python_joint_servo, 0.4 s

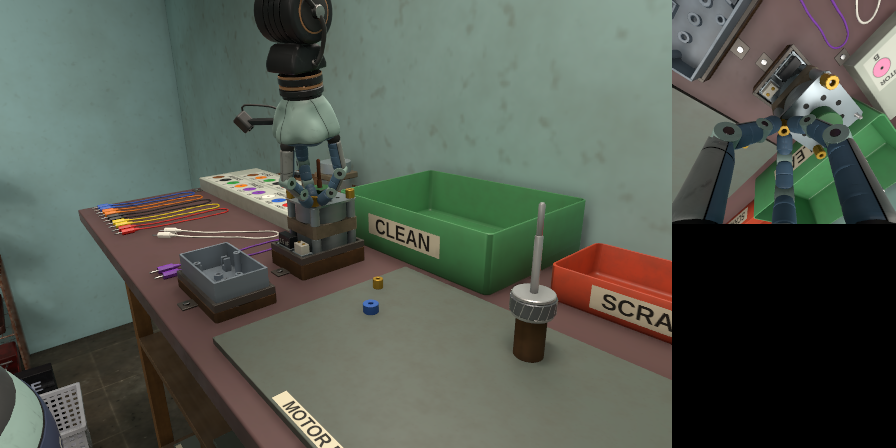R joints -15 21 111 6 32 -2, 460 144 122, 12 12 -99, 97 20 14, 8, tips 0 -12 145, 9 7 146, -11 7 146. Torso joints 288. Base. Camera 93 -427 300, 55 77 -31, 80 -59 -5
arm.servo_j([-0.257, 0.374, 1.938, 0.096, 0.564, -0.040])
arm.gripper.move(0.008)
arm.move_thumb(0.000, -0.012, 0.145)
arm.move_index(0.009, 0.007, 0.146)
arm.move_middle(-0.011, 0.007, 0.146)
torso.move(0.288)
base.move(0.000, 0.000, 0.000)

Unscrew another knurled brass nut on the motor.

arm.servo_j([-0.257, 0.371, 1.943, 0.090, 0.562, -0.996])
arm.gripper.move(0.000)
arm.move_thumb(0.000, -0.006, 0.142)
arm.move_index(-0.001, -0.004, 0.138)
arm.move_middle(0.000, 0.000, 0.140)
